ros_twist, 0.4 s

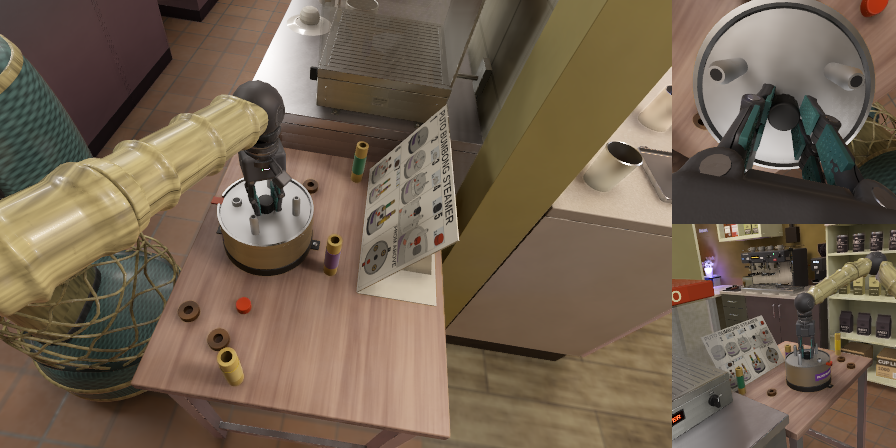R 613 -58 142, 0 0 -100, -93 -36 0, 32. Camera 710 -580 756, 7 61 -79, 100 1 10

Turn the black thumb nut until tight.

twist: {linear: {x: 0.002, y: -0.001, z: -0.001}, angular: {x: 0.00, y: 0.00, z: -0.99}}
gripper: {position: 0.029}
